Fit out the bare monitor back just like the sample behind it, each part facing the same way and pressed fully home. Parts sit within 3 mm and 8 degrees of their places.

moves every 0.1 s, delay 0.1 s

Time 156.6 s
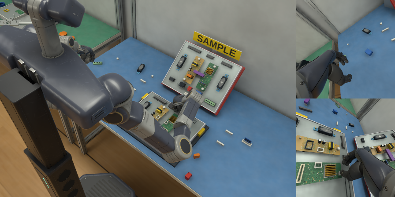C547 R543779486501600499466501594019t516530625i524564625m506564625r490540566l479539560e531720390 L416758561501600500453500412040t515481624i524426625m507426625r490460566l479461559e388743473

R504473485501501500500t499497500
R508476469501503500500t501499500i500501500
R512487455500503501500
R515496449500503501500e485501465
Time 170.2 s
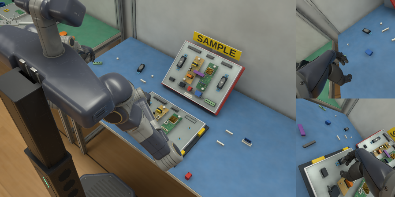C547 R491769485501600502512498599024t515527625i524566626m507566625r490540566l479539559e522727387 L416758561500600500453500412040t515481624i524426625m507426625r490460566l479461559e388743473

R482500509500482500500
R482500509500482500500
R482499509500482500500
R481499509500482500500
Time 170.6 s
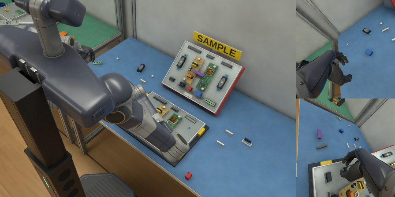C547 R483770489500600502484498599024t515527625i524566626m507566625r490540566l479539559e528723395 L416758561500600500453500412040t515481624i524426625m507426625r490460566l479461559e388743473

R481500509500482500500
R481499509500482500500
R481499508501481500500
R482499508501482500500
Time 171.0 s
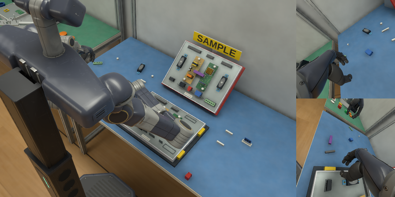C547 R475769494500600501456499590024t515527625i524566626m507566625r490540566l479539559e533718406 L416758561500600500453500412040t515481624i524426625m507426625r490460566l479461559e388743473

R482500509500482500500
R481500509499482500500
R481499509500482500500e501484531
R481499508500482501500
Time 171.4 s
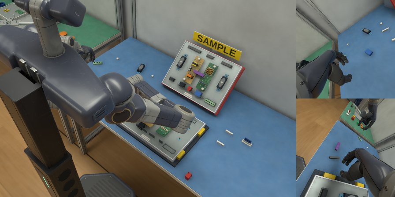C547 R466770498501600501433500574024t515527625i524566626m507566625r490540566l479539559e535711419 L416758561500600500453500412040t515481624i524426625m507426625r490460566l479461559e388743473

R481500508500482501500
R481502509500482500500
R482506508500482500500
R483515508500483500500
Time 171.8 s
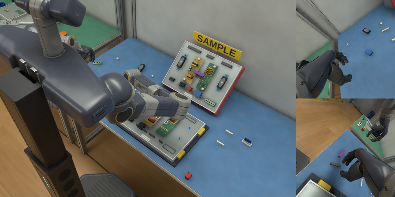C547 R458770502500600501415500553024t515527625i524566626m507566625r490540566l479539559e533707432 L416758561500600500453500412040t515481624i524426625m507426625r490460566l479461559e388743473

R484524507500484500500
R489528504500489500500
R494527501500494500500e485510507
R498519500500497500500
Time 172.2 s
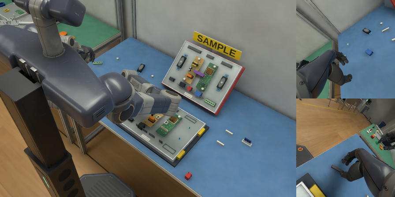C547 R452781505500600500406500535024t515527625i524566626m507566625r490540566l479539559e524711439 L416758561500600500453500412040t515481624i524426625m507426625r490460566l479461559e388743473

R500511499
R500505498
hold
hold
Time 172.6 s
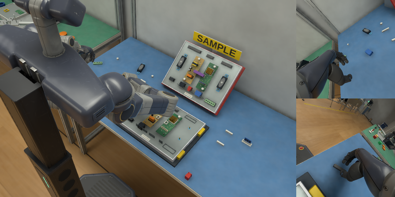C547 R452786505500600500406500533024t515527625i524566626m507566625r490540566l479539559e521713440 L416758561500600500453500412040t515481624i524426625m507426625r490460566l479461559e388743473

hold
hold
hold
R501499499
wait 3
R499502498
R499505498
R499509498
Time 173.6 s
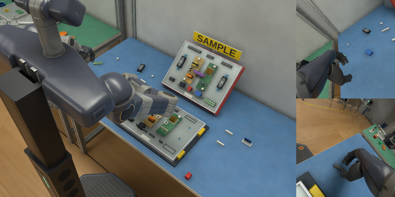C547 R452787505500600500406500533024t515527625i524566626m507566625r490540566l479539559e521713440 L416758561500600500453500412040t515481624i524426625m507426625r490460566l479461559e388743473

R499511498
R499509498
R500506498
R500503499
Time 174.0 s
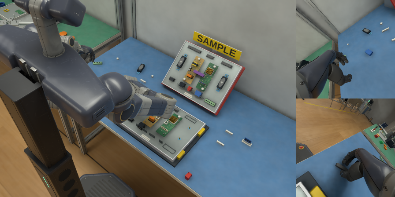C547 R451791505500600499406500533024t515527625i524566626m507566625r490540566l479539559e519715439 L416758561500600500453500412040t515481624i524426625m507426625r490460566l479461559e388743473

hold
hold
Rt500507500i500494500m500496500
Rm500495500
Rt500507499i500493499m500495500
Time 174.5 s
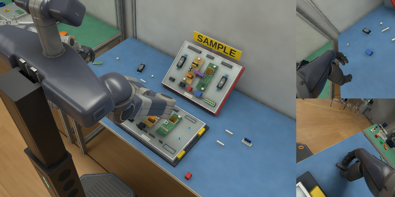C547 R451791505500600500406500533022t515528625i524565626m507566625r490540566l479539559e519716439 L416758561500600500453500412040t515481624i524426625m507426625r490460566l479461559e388743473

Rt500506499i500493499m500495500
Rt500506500i500494500m500495500
Rt500499500i499500500m500495500
Rt501503498i499499499m500499499
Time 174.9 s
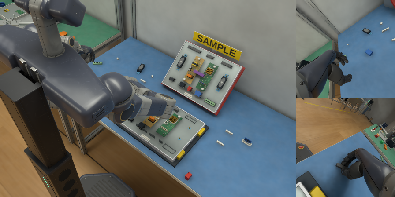C547 R451791505500600500406500533009t515534625i524558626m507560626r490540566l479539559e519716439 L416758561500600500453500412040t515481624i524426625m507426625r490460566l479461559e388743473

Rt501509496i499498498m499498498r500500498l500500499
Rt501514495i499495498m499497497r500500497l500500497
Rt501511497
Rr500500497
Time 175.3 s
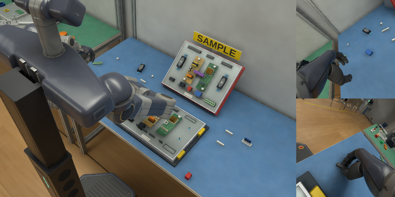C547 R451791505500600500406500533008t515536624i524558625m506559625r490540564l479539558e519716439 L416758561500600500453500412040t515481624i524426625m507426625r490460566l479461559e388743473

Ri499494498r500500497l501501498
Rl501501498
Rr500500497l501501498
Rl500500498
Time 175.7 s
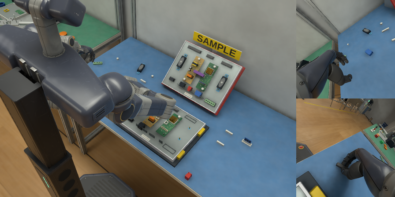C547 R451791505500600500406500533008t515536624i524558625m506559625r490540560l479540555e519716439 L416758561500600500453500412040t515481624i524426625m507426625r490460566l479461559e388743473

R500498498t501510497r500501497l500500498
R500493498
R501485499m500496499l500501498
R502472499501501500500e513486502
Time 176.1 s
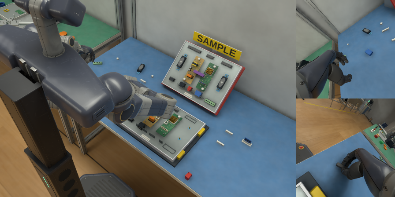C547 R451789504500600500406500533008t515536624i524558625m506559625r491541558l479541553e519715439 L416758561500600500453500412040t515481624i524426625m507426625r490460566l479461559e388743473

R505462498501503500500t500509497r499501499e518481500
R515460495500508500500e523482491
R526464492499513500500e526485481
R532477490500516500500r500501499e524490474
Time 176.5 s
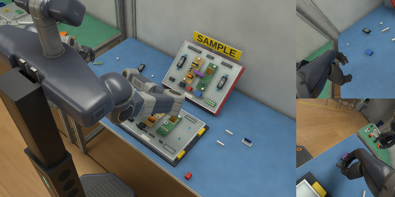C547 R456774504500600500409500541008t514536624i524558625m506559625r490542557l479541551e527708438 L416758561501600500453500412040t515481624i524426625m507426625r490460566l479461559e388743473

R534489491500518500500e520494471
R534496491500518500500e516498470
R534498491500518500500e513500469
R534500490500518500500e510501469
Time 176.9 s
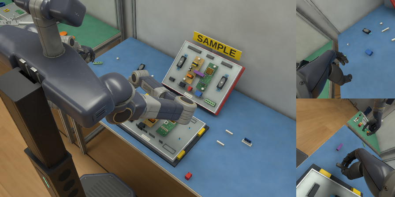C547 R471769500500600501423500564008t514536624i524558625m506559625r490542556l479541551e537705425 L416758561500600500453500412040t515481624i524426625m507426625r490460566l479461559e388743473

R534500491500518500500e508501470
R534500491500518500500
R534499491500518500500
R534499491499518500500
